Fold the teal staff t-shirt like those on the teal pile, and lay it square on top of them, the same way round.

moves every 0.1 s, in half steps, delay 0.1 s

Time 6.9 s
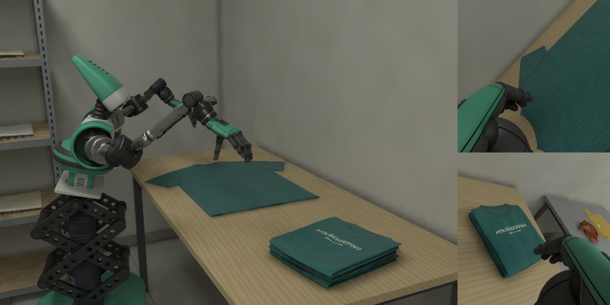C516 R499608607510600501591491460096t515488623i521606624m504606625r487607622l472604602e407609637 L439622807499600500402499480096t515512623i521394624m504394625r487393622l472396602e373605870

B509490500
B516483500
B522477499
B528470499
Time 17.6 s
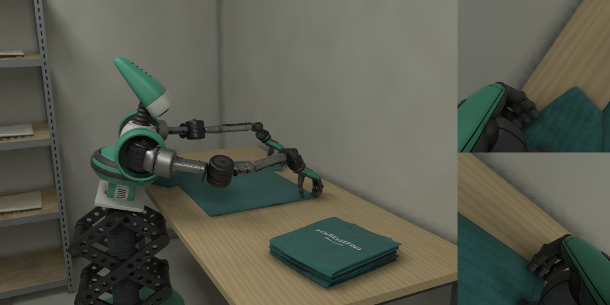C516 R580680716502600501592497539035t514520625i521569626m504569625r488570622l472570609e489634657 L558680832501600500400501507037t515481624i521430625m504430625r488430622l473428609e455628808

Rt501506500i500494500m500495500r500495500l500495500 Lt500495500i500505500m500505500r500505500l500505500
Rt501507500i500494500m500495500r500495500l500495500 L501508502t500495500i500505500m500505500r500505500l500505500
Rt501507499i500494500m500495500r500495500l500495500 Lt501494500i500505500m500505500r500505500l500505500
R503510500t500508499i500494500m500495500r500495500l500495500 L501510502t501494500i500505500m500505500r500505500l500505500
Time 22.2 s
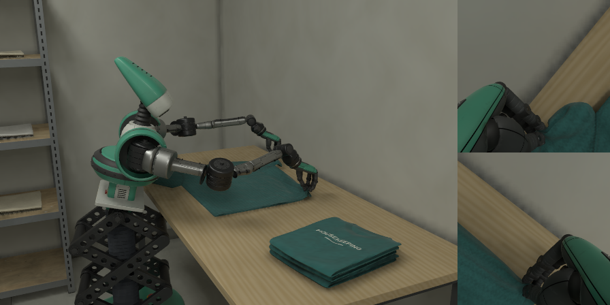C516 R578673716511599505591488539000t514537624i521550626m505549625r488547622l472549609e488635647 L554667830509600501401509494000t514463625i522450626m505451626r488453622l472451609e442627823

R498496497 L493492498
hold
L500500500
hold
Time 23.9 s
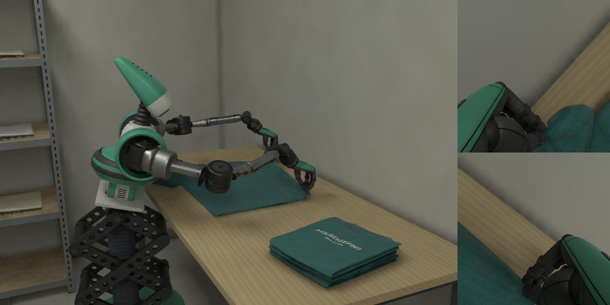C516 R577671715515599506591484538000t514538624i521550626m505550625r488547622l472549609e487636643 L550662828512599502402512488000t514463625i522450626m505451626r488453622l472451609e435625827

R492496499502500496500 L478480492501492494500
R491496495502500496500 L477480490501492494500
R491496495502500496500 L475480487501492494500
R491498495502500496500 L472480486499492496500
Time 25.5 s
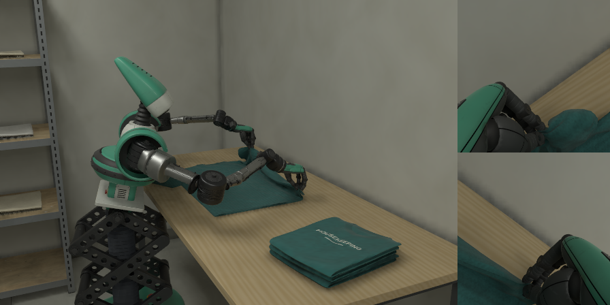C516 R568670711531594513587466536000t514538624i521550626m505550625r488547622l472549609e480641628 L521652816529595512413532462000t514462625i522450626m505451626r488453622l472451609e408622838

R487504493501500494500 L453518478504488495500
R485506494502500493500 L454520480504488495500
R485508494504500495500 L454524480504488495500
R488506494504500495500 L457526480504488495500
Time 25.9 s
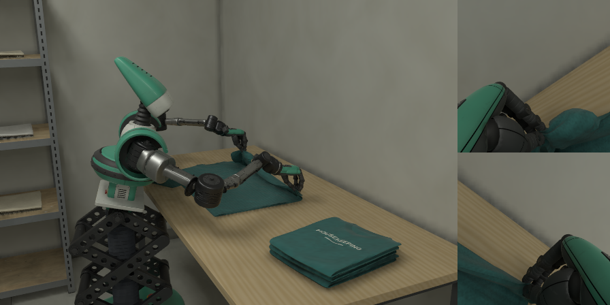C516 R565671710535593515585462536000t514538624i521550626m505550625r488547622l472549609e478642624 L512655812532593518418537455000t514462625i522450626m505451626r488453622l472451609e403623839

R488508494502500496500 L461528482502490496500
R488508494502500496500 L463526485502490496500
R489508496502500496500 L466526486502490496500
R489508496 L468526485502492499500
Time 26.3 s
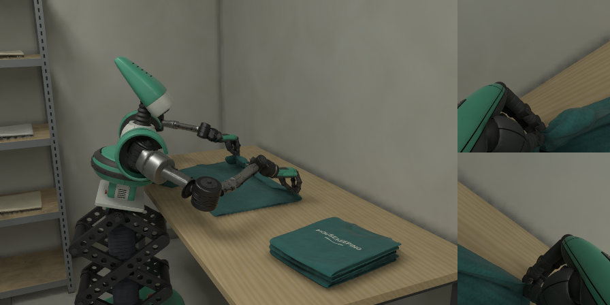C516 R563673709538591516584459535000t514538624i521550626m505550625r488547622l472549609e476644622 L503661809534591522423541450000t514462625i522450626m505450626r488453622l472451609e400623839

R491506495500500497500 L471526485502492499500
R491508495500500497500 L472526486502492499500
R490508497500500497500 L476526488500492500500
R490508497 L477526490500494500500
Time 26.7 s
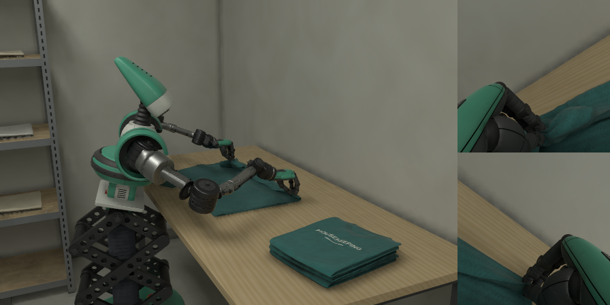C516 R561674708540590517583457535000t514538624i521550626m505550625r488547622l472549609e474645620 L497666806534591525427542446000t514462625i522450626m505450626r488453622l472451609e400625839

R492506496500500497500 L480526490502494499500
R492508496 L480526490502494499500
R492508496502500499500 L483524491500494500500e508500501
R495506496502500499500 L483522491500494500500e508500501
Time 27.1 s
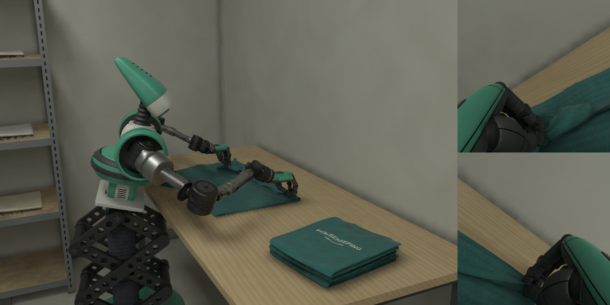C516 R559676708541590517583456535000t514538624i521550626m505550625r488547622l472549609e473646619 L493672804534590527430543443000t514462625i522450626m505450626r488453622l472451609e401626839

R495506496 L484520492e506508498
R493506498500500497500 L484522492500496500500e503514498
Le504504499
hold
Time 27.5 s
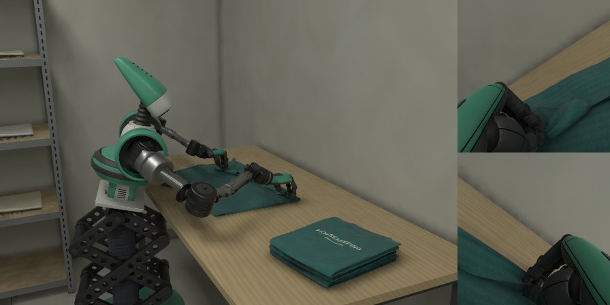C516 R558677707542589517582454534000t514538624i521550626m505550625r488547622l472549609e472647618 L490676802533590528432543441000t514462625i522450626m505450626r488453622l472451609e402628838

L500500500
hold
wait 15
Rt506539478
R500498500500500503500t505533484i498482492m500494496r500503500l499503500 Lt505466483i497518491m500509494r500497500l499497500
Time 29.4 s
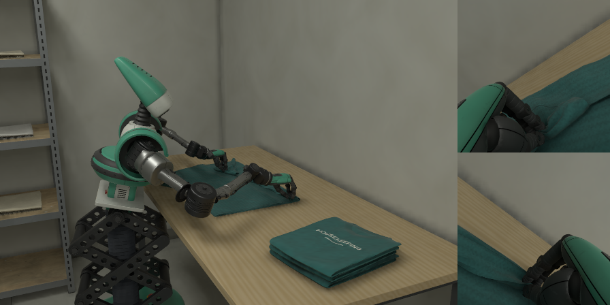C516 R558677707542589517582454534000t514538624i521550626m505550625r488547622l472549609e472647618 L490676802533590528432543441000t514462625i522450626m505450626r488453622l472451609e402627838

R499498498t502513494i499498498m499506499r499510500l499510501 L498498501t503487494i499500499m499496498r499490500l498487501
R499498498500498503500t501492500i500514500m499516501r499522502l499517501 L498498501501498502500t501508500i499486500m499482501r499478502l499481501
R497498500498498504500t501486500i500517500m499513500r500515500l500517500 L500496500500498503500t501515500i499483499m499486499r500485500l501481500
R497496500498500504500t501482501i500518499m500514500r501508499l501510499 L500496500498500504500t501519501i499484498m500487499r501492499l502490499
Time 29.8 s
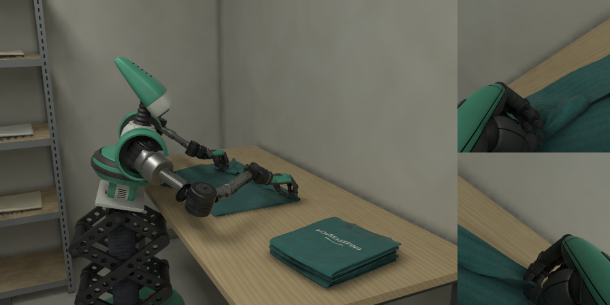C516 R558677707541590517583456535008t515536623i521558626m504561625r487563623l471562610e472646618 L490676803532590528432543441008t515463623i521441626m504439626r487438623l471436610e402627838

R497494500498500504500t500491500i500508499m500507500r501504498l501506499 L500494500495500504500t500510500i500492499m500495499r501495499l501496499
R496492498498500504500i500502500m500503501 L497492500495500504500t500502500i500498500
R495490496498500507500t500501500r500503500 L499490498496500505500i500501501r500497500
R495490496496500508500 L500490500496502505500
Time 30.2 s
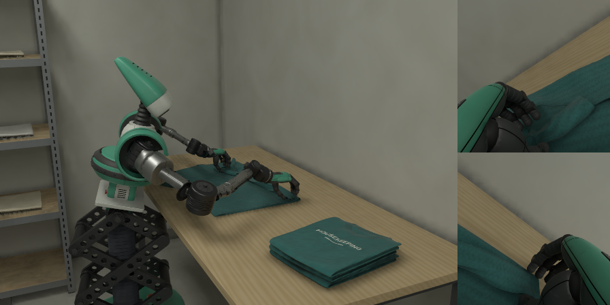C516 R557676706537592516584460536031t515524624i521570625m504569626r488569621l472571609e473645618 L489675802529592526430539440030t515476624i521430625m504431625r488431622l472429609e402626839

R496488498496500511500i500499500 L500488500493504508500
R495488496494500512500 L498486501492506509500
R492484496494500512500 L498480501493508511500
R492482496495500514500 L498480501491510512500
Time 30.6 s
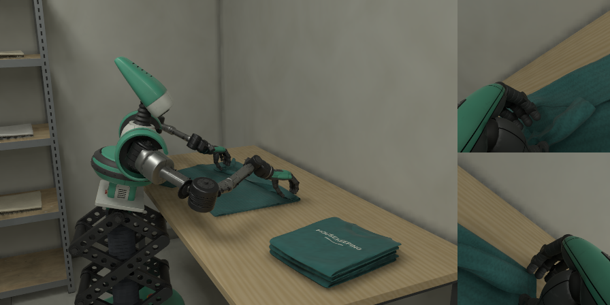C516 R556674706529595512587468537029t515524624i521569625m504569626r488570622l472571609e475642618 L489672802524595520426531441030t515475624i521431625m504431625r488431622l472429609e399624839

R491480495494500515500 L501476502491508512500
R489478493493500513500 L501476502493508511500
R487476493494500512500 L501474502493508511500
R484474492494500512500 L498474501493508511500
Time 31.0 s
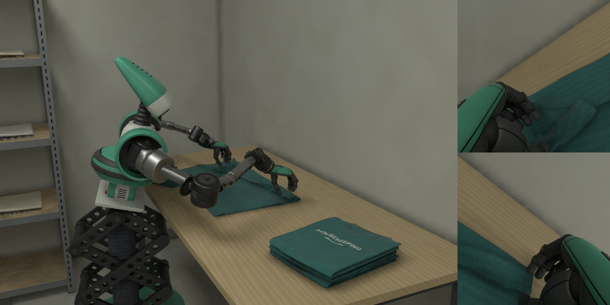C516 R553670704520598509590478538029t515525624i521569625m504569626r488570622l472571609e477638619 L489667802517598513420522444030t515475624i521431625m504431625r488431622l472429609e397621839

R480470488494500512500 L498470501492510509500
R476466486496500511500 L500468503493510511500
R474464482496500511500 L499466506495510509500
R471462479494500512500 L499466506495510509500
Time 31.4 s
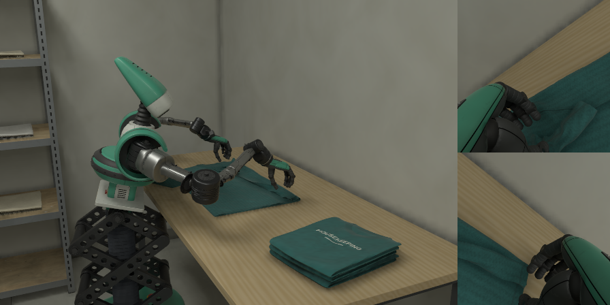C516 R548663701512599505591487538029t515525624i521569625m504569626r488570622l472571609e477634617 L489661803511599507415513449030t515475624i521431625m504431625r488431622l472429609e395619839

R466458479494500512500 L499462506493508511500
R467458480496500511500 L499464506493508511500
R479472486 L500476503
hold
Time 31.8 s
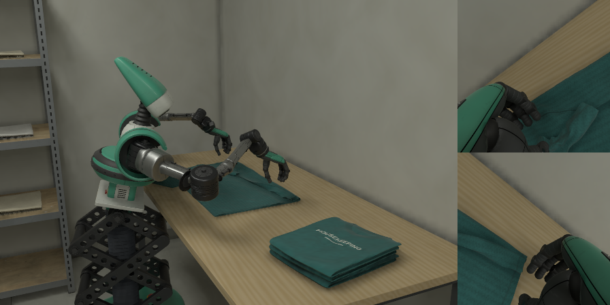C516 R542655697506600503592494539029t515525624i521569625m504569626r488570622l472571609e476631615 L488654803505600503412506453030t515475624i521431625m504431625r488431622l472429609e394618839

L500498500
hold
hold
B495497502
